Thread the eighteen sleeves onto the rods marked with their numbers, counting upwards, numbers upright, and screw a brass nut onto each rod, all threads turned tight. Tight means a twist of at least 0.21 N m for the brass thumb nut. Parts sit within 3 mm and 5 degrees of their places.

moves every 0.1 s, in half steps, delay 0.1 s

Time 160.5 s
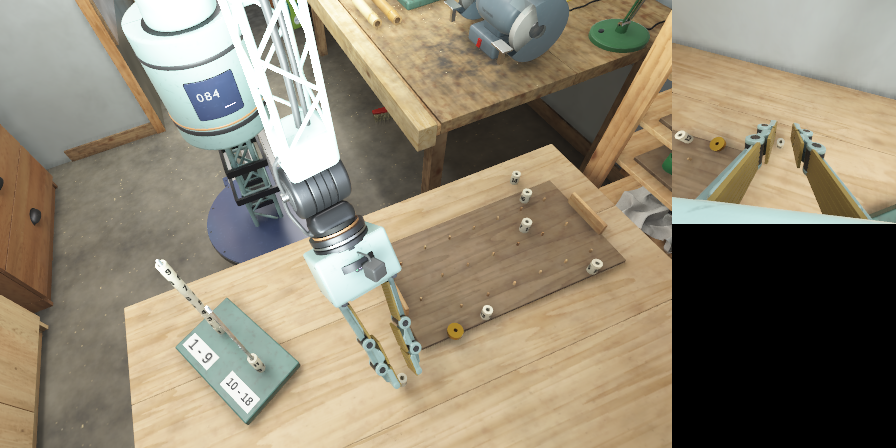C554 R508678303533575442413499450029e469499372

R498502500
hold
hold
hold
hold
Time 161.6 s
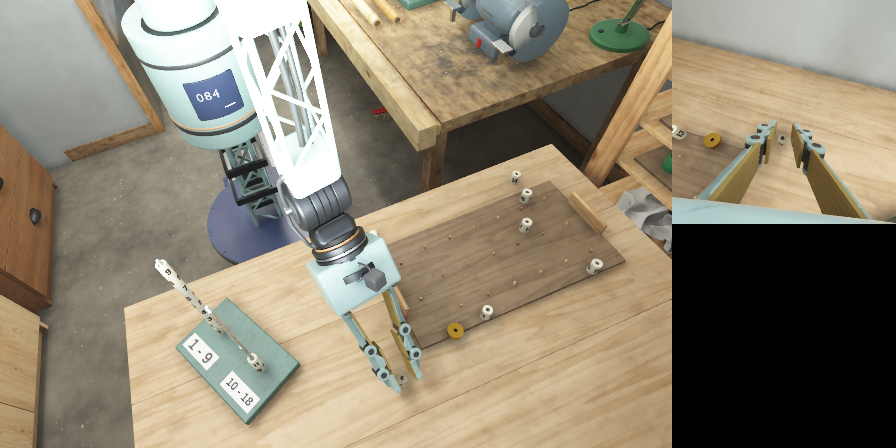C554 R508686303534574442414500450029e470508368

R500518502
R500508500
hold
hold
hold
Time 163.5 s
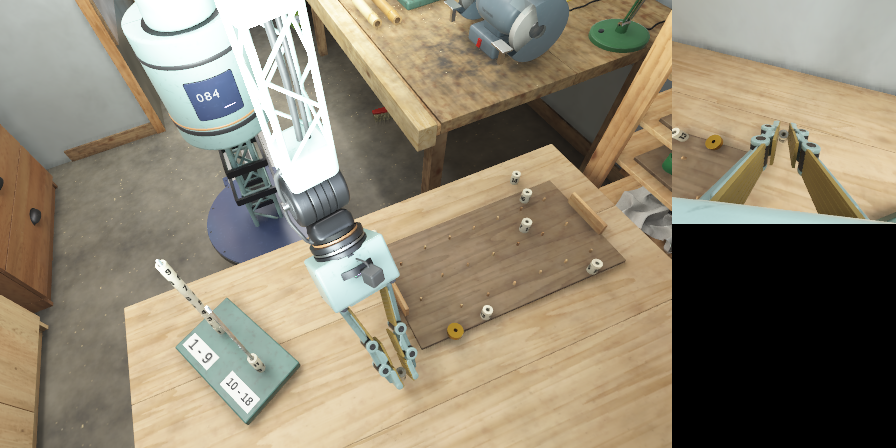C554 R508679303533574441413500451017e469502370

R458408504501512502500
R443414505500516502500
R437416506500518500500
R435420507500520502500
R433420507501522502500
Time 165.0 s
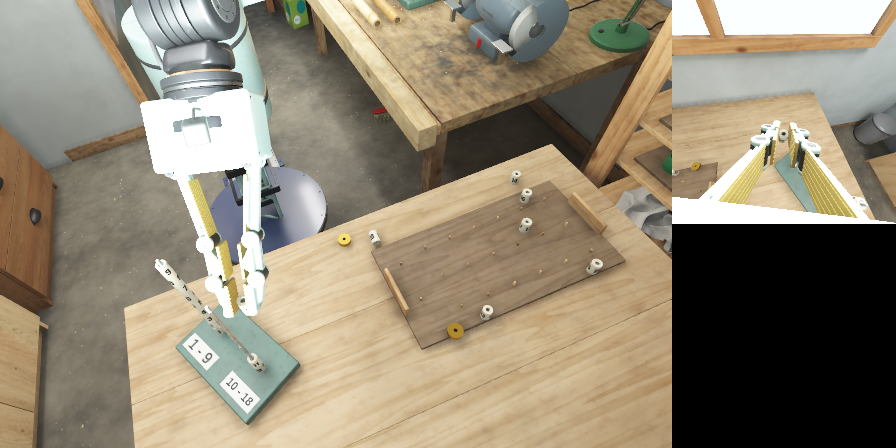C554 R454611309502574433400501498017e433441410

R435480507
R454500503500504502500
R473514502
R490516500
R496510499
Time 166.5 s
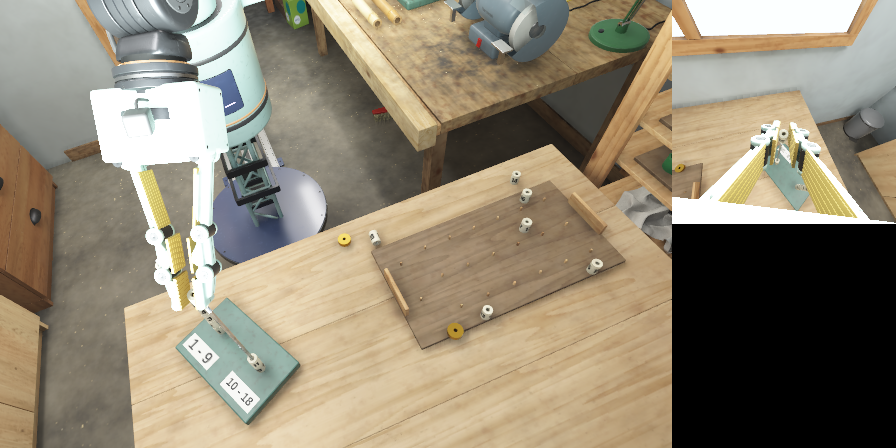C554 R443611310499574433400500502017e428439410

R500512500
R500512500
R500512500
R500512500
R500510500
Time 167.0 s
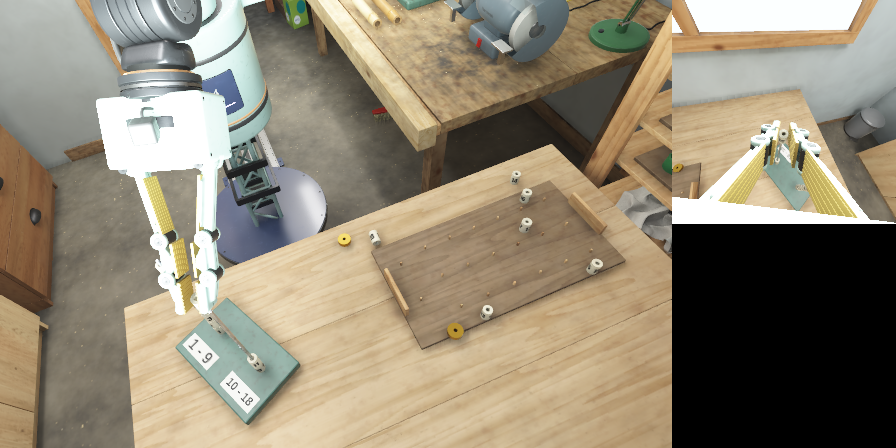C554 R443614310499574433400500502017e429442407

R500508500
hold
hold
hold
R500506500
R500514500
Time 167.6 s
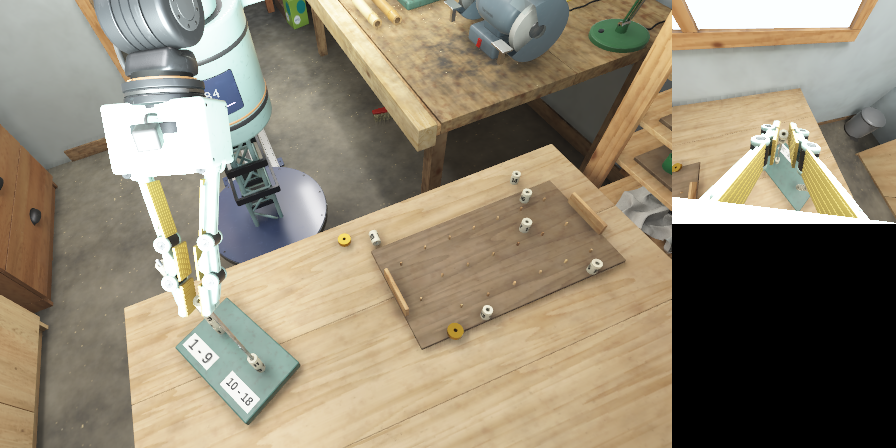C554 R443616310499574433400500502017e430442406

R500530500
R500546500
R500560500
R500568500
R500570500
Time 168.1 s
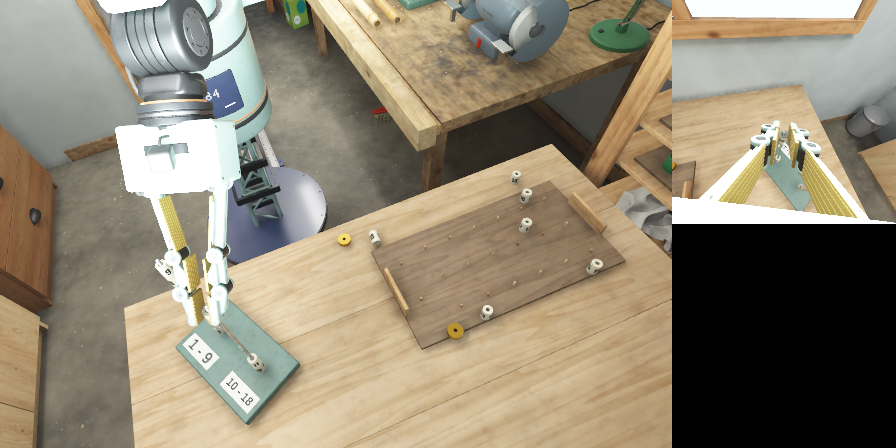C554 R443627310499574433400500502017e434452395

R500572500
R500574500
R500574500
R500572500
R500578502
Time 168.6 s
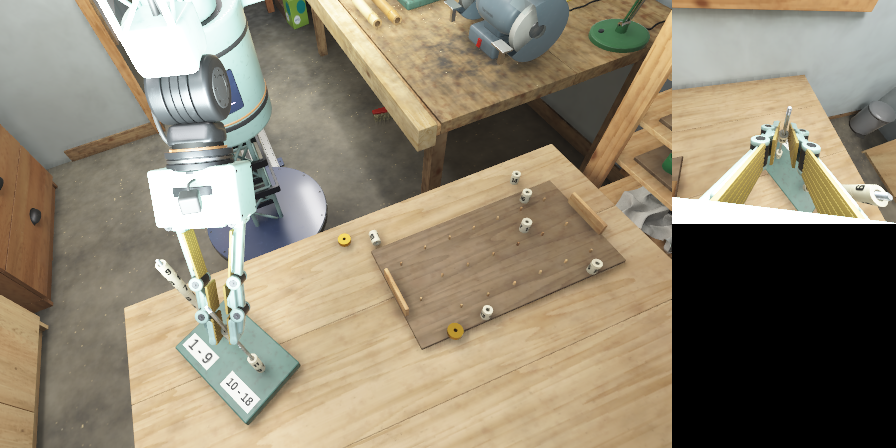C554 R443646310500573432400501501017e439469380

R498574501
R500570500
R500562500
R500552502
R500536500
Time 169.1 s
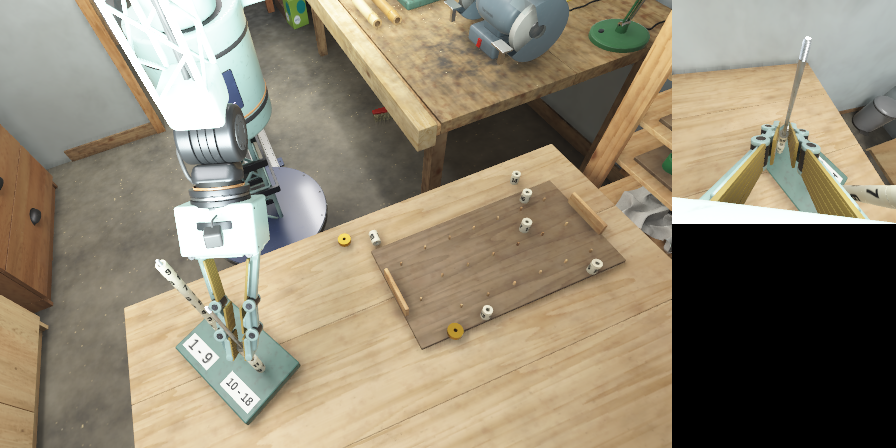C554 R443663310498575434400499502016e443482371

R500528502
R502516500
hold
hold
hold
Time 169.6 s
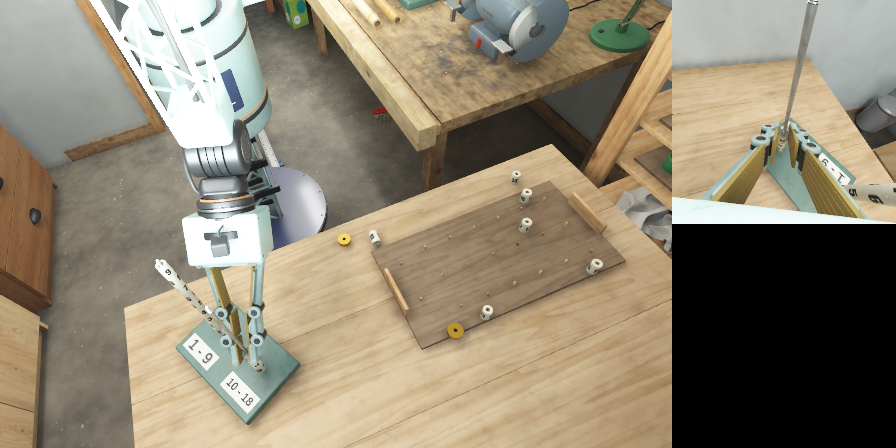C554 R443669310500573432400501501017e444489366

hold
hold
R500500500
hold
hold
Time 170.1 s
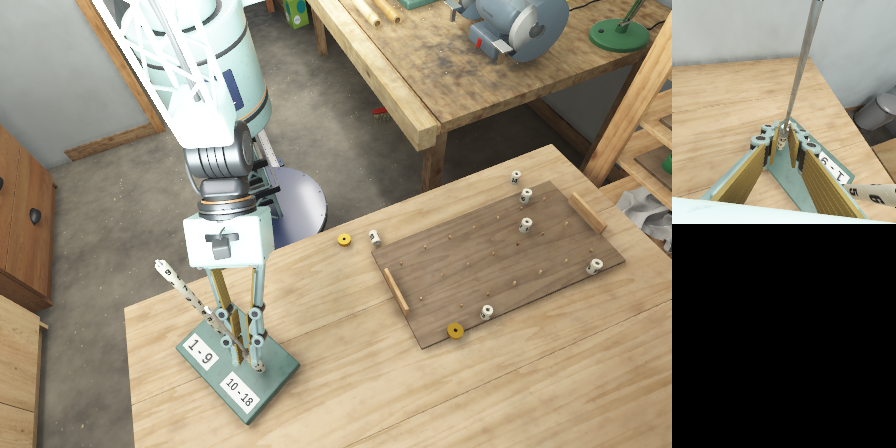C554 R443670310498575434400499502017e444488367

R500500500500500500513
R500500500500500500500
hold
hold
hold
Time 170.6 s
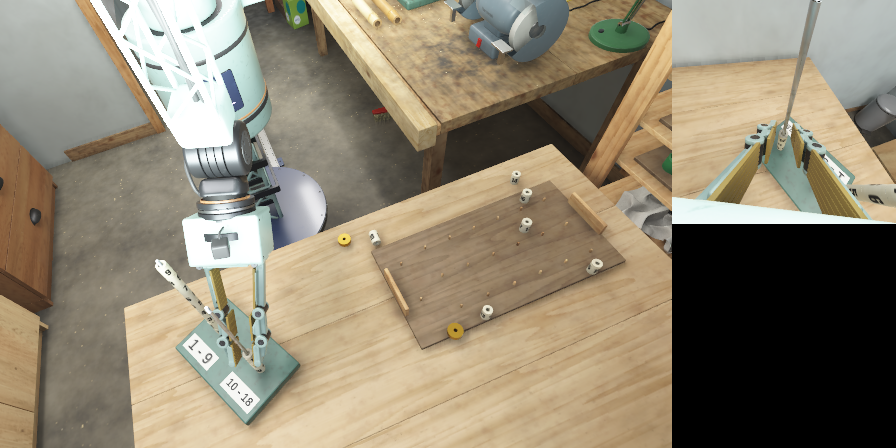C554 R443669310499574433400500502030e444488367

hold
R500500508
R501500521
R502500544
R506500561
R521500567500496500500
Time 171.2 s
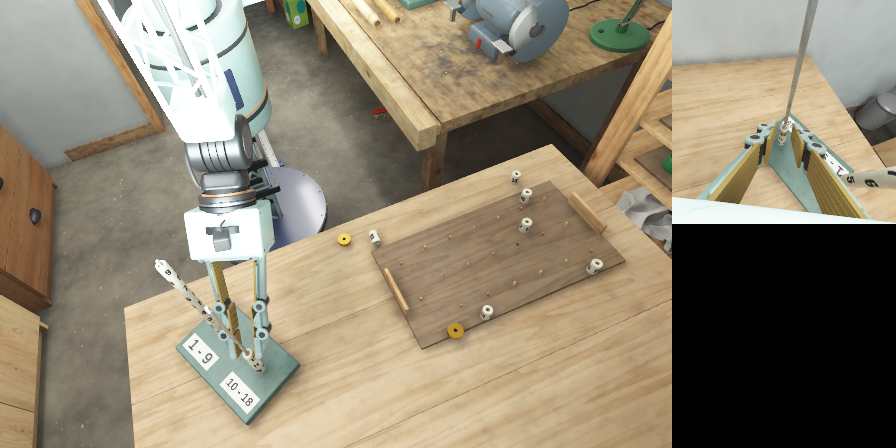C554 R443669317499575433400500501030e447488368

R539500561500492500500
R566500540500488500500
R588500521500484500500
R601500508502482500500
R606498505502478500500
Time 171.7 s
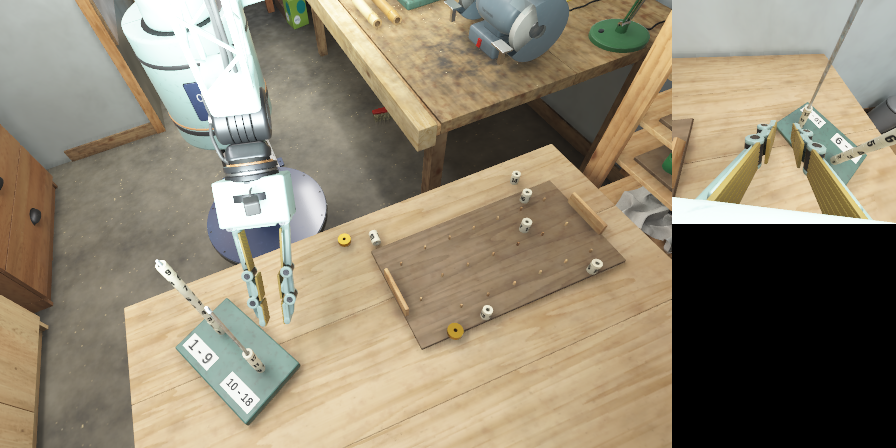C554 R457669328505574433400500493030e459489373

R608498505500476500500
R608498505500474498500
R608498505500472498500
R606498505500470498500
R608498503501470496500
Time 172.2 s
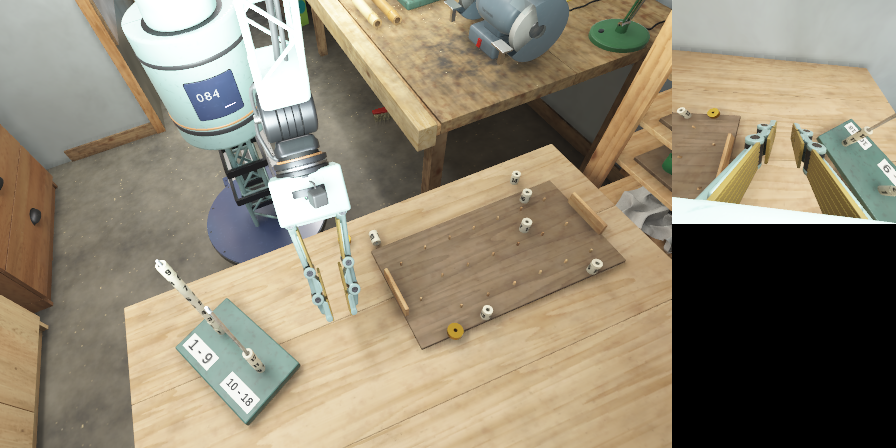C554 R489669330519574436405498470030e475488383

R608498503503472497500
R608496503503470497500
R606496505501470496500
R604498504501472496500
R608498503501474496500
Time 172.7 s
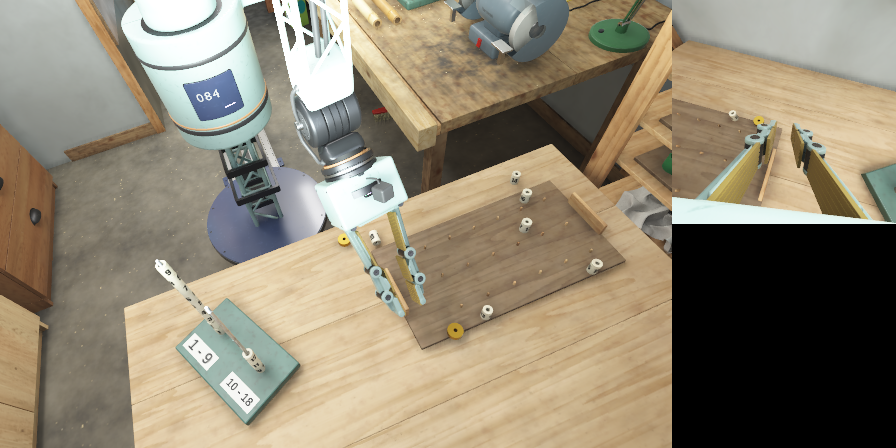C554 R515668331533574442414499449030e481488388

R608502503500476498500
R604506504500480498500
R596516504501482496500
R580524501501486496500
R553530500
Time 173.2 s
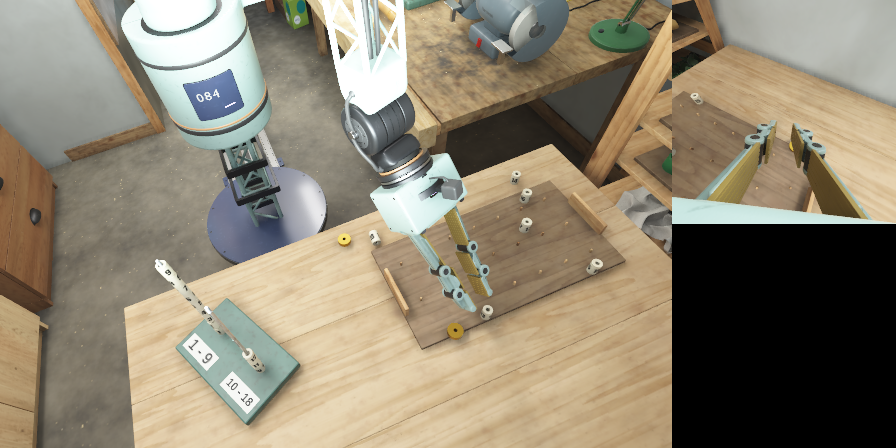C554 R543670332543575449425499434030e491492393

R529530501
R509520498
R500510498500498498500
hold
hold
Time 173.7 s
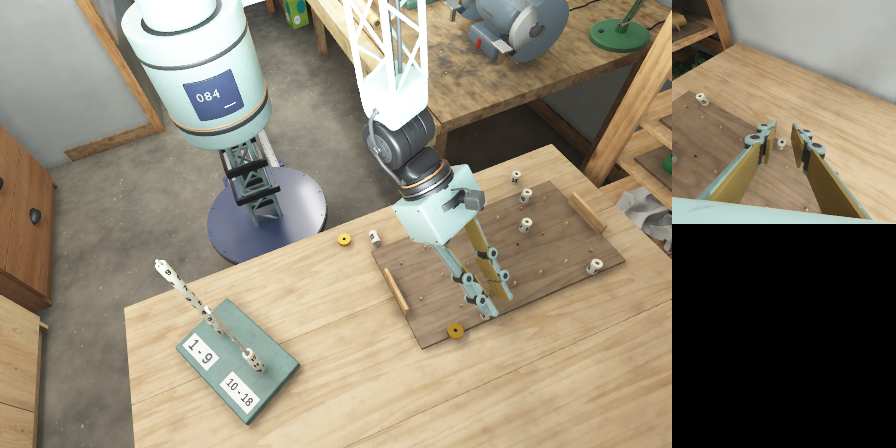C554 R551676333546574451427500432030e495498392

hold
hold
hold
R500508500
R500518500
R500532500
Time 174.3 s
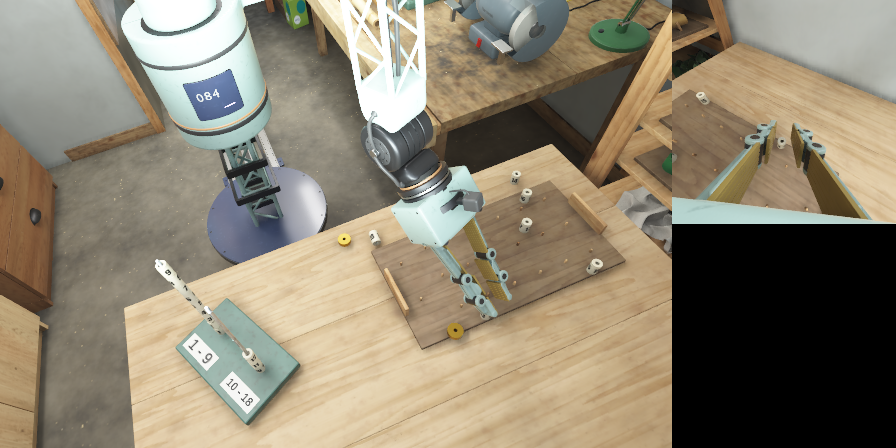C554 R551678333546574451427500431030e495499392

R500542500
R500544500
R500536500
R500518500
R500508500
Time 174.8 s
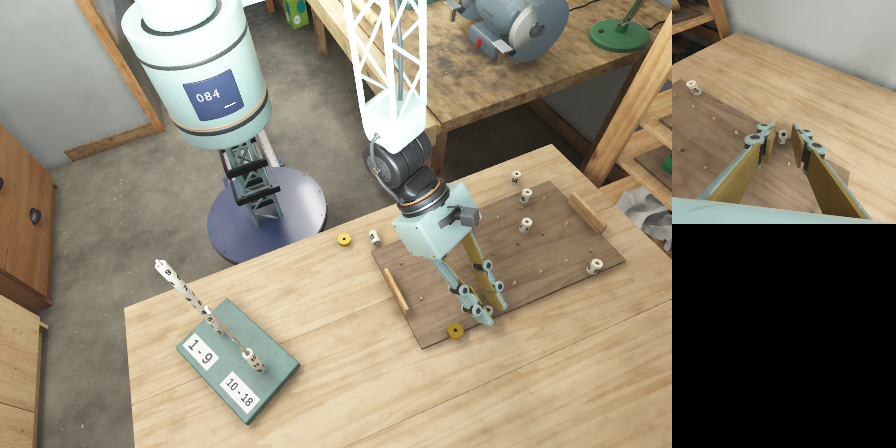C554 R551688332546574451427500431030e498509389

hold
hold
R500498500500500500470
hold
R500500500
hold
